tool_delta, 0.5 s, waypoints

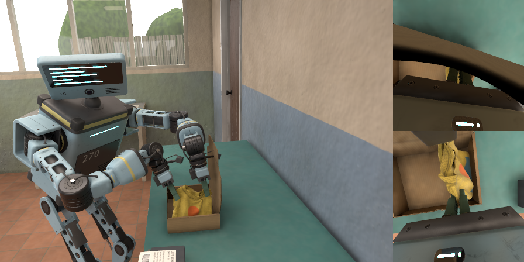R -100 572 1079, 42 91 -6, 16 -14 -98, 6. L 21 571 1101, 21 98 -3, 17 -7 -98, 6. Base. Camera 693, -1 27 96, 100 3 0

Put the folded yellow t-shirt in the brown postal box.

R482423549501497502498 L491428558501498500499 B500500500
